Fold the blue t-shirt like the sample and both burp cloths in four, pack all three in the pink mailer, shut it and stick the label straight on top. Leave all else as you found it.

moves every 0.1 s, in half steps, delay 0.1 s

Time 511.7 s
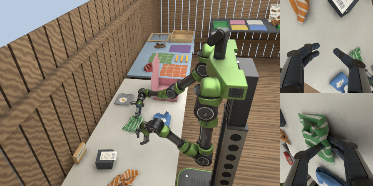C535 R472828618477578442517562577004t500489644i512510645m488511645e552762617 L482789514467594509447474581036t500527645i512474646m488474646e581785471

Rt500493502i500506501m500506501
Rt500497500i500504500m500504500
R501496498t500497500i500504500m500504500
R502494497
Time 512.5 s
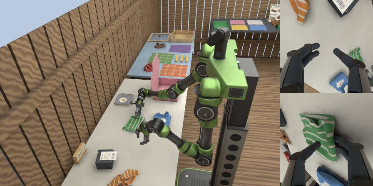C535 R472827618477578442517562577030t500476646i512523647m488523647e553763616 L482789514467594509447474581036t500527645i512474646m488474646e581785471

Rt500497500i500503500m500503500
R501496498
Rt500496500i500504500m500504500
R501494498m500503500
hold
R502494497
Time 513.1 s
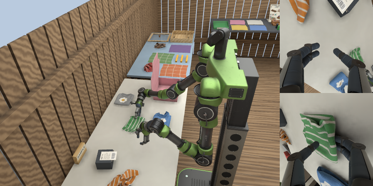C535 R472827618477578442517562577038t500472646i512527647m488527647e553763616 L482789514467594509447474581036t500527645i512474646m488474646e581785471

R504494498503500499500
R503486502505500499500
R505474508512500496500
R505458510520500494500
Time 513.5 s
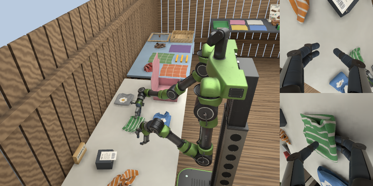C535 R472825618477579444517560578039t500471646i512528647m488528647e555764615 L482789514467594509447474581036t500527645i512474646m488474646e581785471

R504446512529502492500
R504440505533506492500
R502436497536510491500
R501438487536514491500
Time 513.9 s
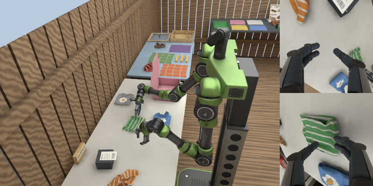C535 R473817620480588457521546586039t500471646i512528647m488528647e559769609 L482789514467594509447474581036t500527645i512474646m488474646e581785471

R499438478536514491500
R497440470536516491500
R494440464536516491500
R493442454536516491500
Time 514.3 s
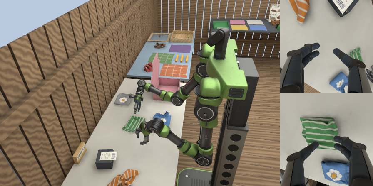C535 R472809618482595476529529591039t500471646i512528647m488528647e562772604 L483789514467594509447474581036t500527645i512474646m488474646e581785471

R492444448534516490500
R492454448530514493500
R492464455522512495500
R494478471514506497500
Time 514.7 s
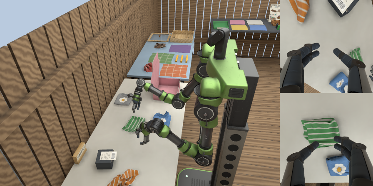C535 R471799610486599499539507592039t500471646i512528647m488528647e561774596 L482789514467594509447474581036t500527645i512474646m488474646e581785471

R498488485
hold
hold
hold
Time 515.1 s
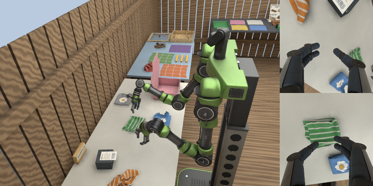C535 R470798608487599503541502591039t500471646i512528647m488528647e561774595 L482789514467594509447474581036t500527645i512474646m488474646e581785471

R503494499 L503494499
R503482499e500484500 L503484499e500484500
R503466499e500466500 L501466498e500466500
R501448498e500450500 L501448498e500450500
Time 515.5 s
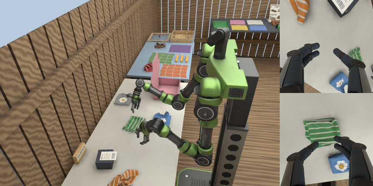C535 R470795608487599503541503591039t500471646i512528647m488528647e561772595 L482786514467594509447474581036t500527645i512474646m488474646e580783471

R503436499e497442501 L503436499e495444501
R503430499e495442501 L503430499e493444503
R502436501e497442501 L503436499e495444501
R500442500e497444501 L501442498e497444501
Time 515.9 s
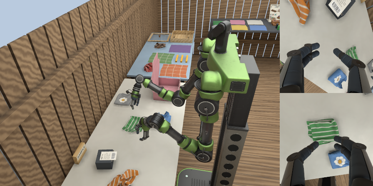C535 R470784608487599503541503591039t500471646i512528647m488528647e560763595 L483776514467594509447474580036t500527645i512474646m488474646e580774471

R501444498e498444499 L501444498e500446500
R501444498e500446500 L501446498e500446500
R503448499e501446498 L503448499e501446498
R503458499e504448498 L503458499e507446497
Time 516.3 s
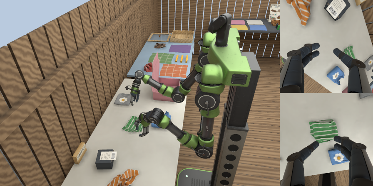C535 R470775608487599503541503591039t500471646i512528647m488528647e560754595 L482767514467594509447474580036t500527645i512474646m488474646e580765471

R503474499 L503474499e507462497
hold
hold
hold
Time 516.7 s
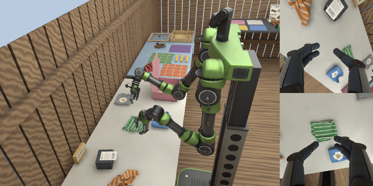C535 R470773608487599503541503591039t500471646i512528647m488528647e561749595 L483764514467594509447474581036t500527645i512474646m488474646e581760471

R503498488501504503500 L496506491
R507500474501508503500 L492514479499500497500t500501500i500499500m500499500
R513504452500514504500 L485530463499500495500
R517506438499518506500 L479538450498500492500t500502500i500498500m500498500
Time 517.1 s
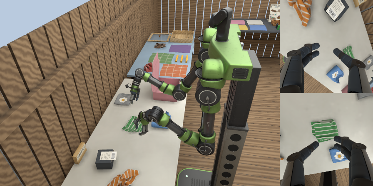C535 R471773604486599504544503590039t500471646i512528647m488528647e563751593 L481766511468594508446475581037t500528645i512474646m488474646e581760471

R519506427498520508500 L476546443498498492500
R518506424496520507500 L474548439497498489500i500498500m500498500
R516506423496520507500 L474550439497500489500t500501500
R518508424496520507500 L473550441496500491500t500501500
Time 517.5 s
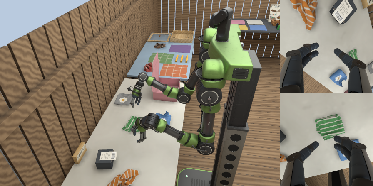C535 R474774592482598504554506584039t500471646i512528647m488528647e570754587 L477774502474596507445479581040t500529645i512472647m488472647e579760472

R518508424498522508500 L473550441496500491500t500501500i500499500m500499500
R518508424498522508500 L473550441496500491500t500502500i500499500m500499500
R518506424498522508500 L474548439496500491500t500501500i500499500m500499500
R518506424498520508500 L474550439496500491500t500502500i500498500m500498500
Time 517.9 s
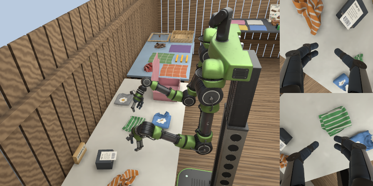C535 R476776580479598505564510576039t500471646i512528647m488528647e578757582 L472783492479598506444484581043t500531645i512471647m488471647e575760473

R518506424498520508500 L474548442498500492500t500501500
R517508426496520507500 L474548442498500492500
R515506437497518505500 L478540452498500492500
R512504449497514505500 L484532460497500493500
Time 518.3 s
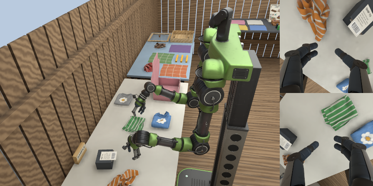C535 R479777568476597506572513568039t500471646i512528647m488528647e585758579 L468791482484599505443487581045t500532645i512469647m488469647e570760472

R509502470 L491520476
hold
hold
hold
